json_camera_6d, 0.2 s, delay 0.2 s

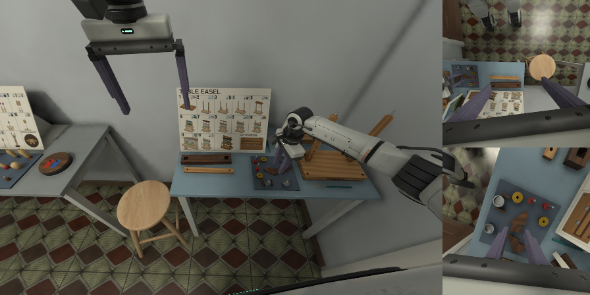R 248 80 722, 0 66 75, -23 -73 65, 41. L -151 -98 391, 0 67 74, -99 11 -10, 128. Base. Head -8 48. Camera 1360, 0 -67 -74
{"right": {"position": [0.248, 0.080, 0.722], "rotation": [-0.974, 0.172, -0.149, -0.228, -0.728, 0.647], "gripper": 0.041}, "left": {"position": [-0.151, -0.098, 0.391], "rotation": [0.148, 0.734, -0.663, -0.989, 0.110, -0.099], "gripper": 0.128}, "base": [0.000, 0.000, 0.000], "head": [-0.148, 0.837]}

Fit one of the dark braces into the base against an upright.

{"right": {"position": [0.248, 0.100, 0.744], "rotation": [-0.974, 0.171, -0.151, -0.228, -0.722, 0.654], "gripper": 0.041}, "left": {"position": [-0.151, -0.099, 0.391], "rotation": [0.148, 0.734, -0.663, -0.989, 0.110, -0.099], "gripper": 0.128}, "base": [0.000, 0.000, 0.000], "head": [-0.145, 0.834]}
